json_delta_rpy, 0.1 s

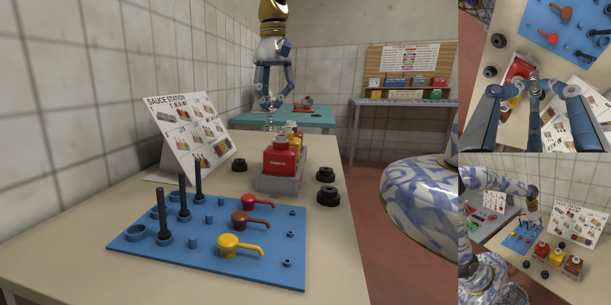R 470 -101 256, 1 0 -100, 100 -1 1, 19, tips 0 -17 146, 15 8 147, -15 9 147. Base. Camera 346 524 314, 34 -90 -29, -94 -35 -2

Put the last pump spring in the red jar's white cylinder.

{"arm": {"position": {"x": -5.5, "y": -18.0, "z": -0.2}, "grip": 0.03}}
